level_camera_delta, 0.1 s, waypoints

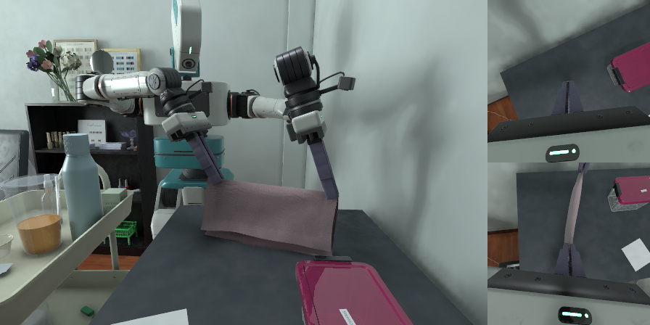R -63 176 610, 47 87 -16, -32 0 -95, 4. L 179 176 516, 33 94 -10, -32 1 -95, 4. Camera 1072, 0 22 98, 100 -1 0

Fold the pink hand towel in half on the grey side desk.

R501503501500500500496 L500504500499500501496
